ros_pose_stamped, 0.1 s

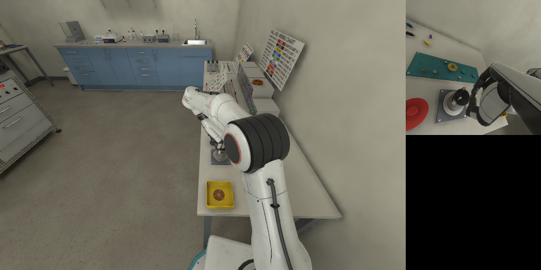R 552 204 115, -1 -4 -100, -32 -95 4, 0, tips 25 50 154, 26 78 156, 9 64 89, -15 60 80, -31 59 73. Camera 23 177 682, 72 17 -68, 23 -97 0
pose: {position: {x: 0.5522, y: 0.2036, z: 0.1149}, orientation: {x: 0.987, y: -0.160, z: 0.000, w: 0.020}}
gripper: {position: 0.0000}
thumb: {thumb_x: 0.0246, thumb_y: 0.0503, thumb_z: 0.1539}
index: {index_x: 0.0265, index_y: 0.0777, index_z: 0.1562}
middle: {middle_x: 0.0095, middle_y: 0.0640, middle_z: 0.0887}
ring: {ring_x: -0.0145, ring_y: 0.0599, ring_z: 0.0798}
little: {little_x: -0.0312, little_y: 0.0591, little_z: 0.0725}

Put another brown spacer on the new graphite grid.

pose: {position: {x: 0.5524, y: 0.2037, z: 0.1133}, orientation: {x: 0.987, y: -0.160, z: 0.001, w: 0.020}}
thumb: {thumb_x: 0.0253, thumb_y: 0.0557, thumb_z: 0.1518}
index: {index_x: 0.0274, index_y: 0.0722, index_z: 0.1537}
middle: {middle_x: 0.0095, middle_y: 0.0641, middle_z: 0.0886}
ring: {ring_x: -0.0148, ring_y: 0.0603, ring_z: 0.0793}
little: {little_x: -0.0305, little_y: 0.0588, little_z: 0.0729}
